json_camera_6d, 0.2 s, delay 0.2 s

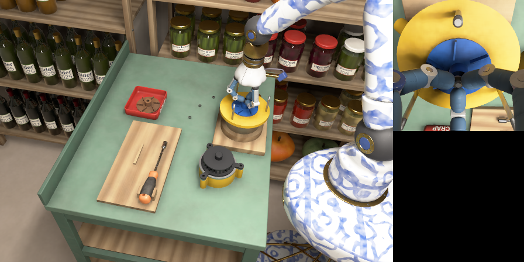R 153 -91 1103, -3 67 74, -65 55 -53, 10, tips 0 -14 132, 11 6 132, -11 6 132. Base. Camera 879, 3 -68 -73
{"arm": {"position": [0.153, -0.091, 1.103], "rotation": [0.760, 0.496, -0.420, -0.649, 0.547, -0.529], "gripper": 0.010, "thumb": [0.000, -0.014, 0.132], "index": [0.011, 0.006, 0.132], "middle": [-0.011, 0.006, 0.132]}, "base": [0.000, 0.000, 0.000]}

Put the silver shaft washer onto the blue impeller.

{"arm": {"position": [0.153, -0.088, 1.106], "rotation": [0.760, 0.495, -0.420, -0.649, 0.547, -0.529], "gripper": 0.000, "thumb": [0.000, -0.011, 0.131], "index": [0.006, 0.004, 0.129], "middle": [-0.006, 0.003, 0.129]}, "base": [0.000, 0.000, 0.000]}
